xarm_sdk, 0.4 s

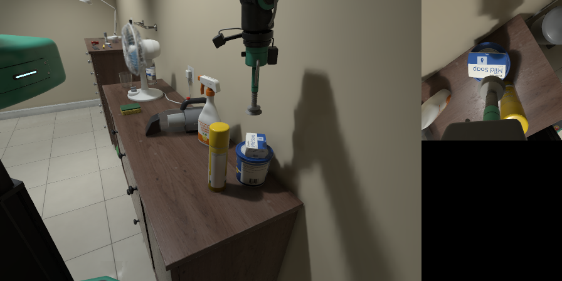R 466 451 245, 6 8 -100, 26 -96 -6, 40. Camera 525 -135 497, -25 82 -52, 95 30 2
arm.set_servo_cartesian([466.1, 451.1, 244.7, -176.7, -4.5, 15.1])
arm.set_gripper_position(850)

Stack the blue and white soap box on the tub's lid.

finish()
